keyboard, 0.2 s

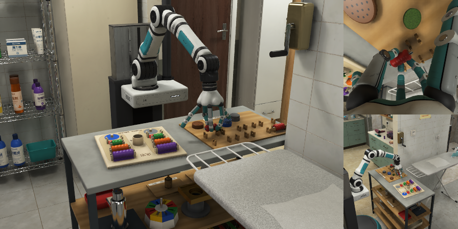R 161 541 1348, 7 99 -14, 44 -15 -88, 29, tips 0 -20 152, 112 -36 130, 13 19 150, -13 19 150, -112 -37 129. Base. Camera 598, 0 34 94, 100 0 0

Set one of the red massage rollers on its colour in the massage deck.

> a27 r25 s4 k5 l2 x15
